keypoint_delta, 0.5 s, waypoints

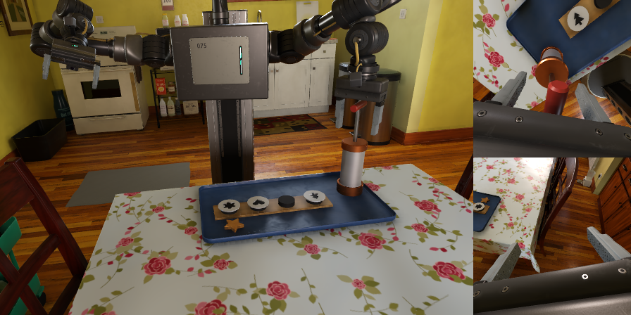R -460 140 901, 14 58 -80, -86 -32 -39, 110. L 292 268 782, 0 100 0, -74 0 67, 81. Base. Camera 458, -2 40 92, 100 4 0

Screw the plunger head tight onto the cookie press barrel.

R500500500 L500506500480500388523499612
